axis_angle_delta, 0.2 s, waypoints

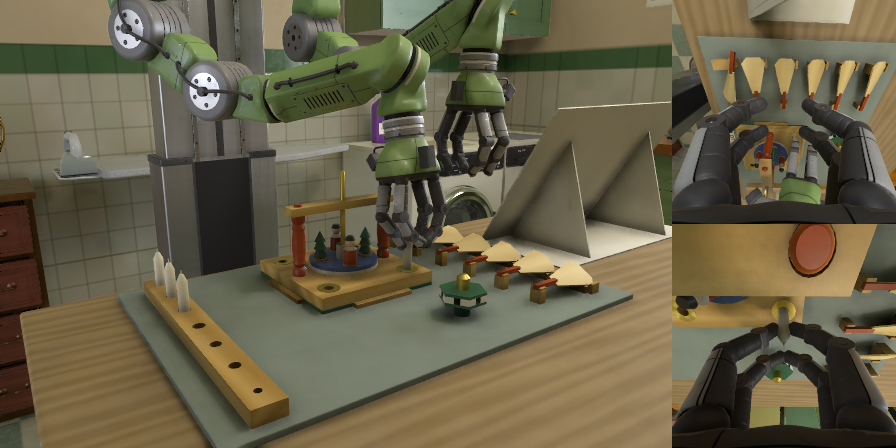R 530 70 83, 20 0 -98, -3 100 -1, 7, tips 18 -11 146, 18 12 146, -18 5 144, -18 -5 144. L 478 227 173, 0 -7 -100, 100 0 0, 38, tips 18 27 147, 18 -27 147, -18 -27 147, -18 27 147. Base. Camera 1112 -437 309, -82 52 -25, 54 84 -1

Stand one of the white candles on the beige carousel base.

right position: -0.1 -0.2 -1.2; rotation: 0.66 -0.42 0.62 0.9; gripper: 0.0; thumb: 0.0 1.6 -0.8; index: 0.0 -2.5 -1.2; middle: 0.0 -1.8 -1.0; ring: 0.0 1.7 -0.9
left position: 0.0 0.0 0.0; gripper: 3.8; thumb: 0.0 0.0 0.0; index: 0.0 0.0 0.0; middle: 0.0 0.0 0.0; ring: 0.0 0.0 0.0
base: 0.0 0.0 0.0
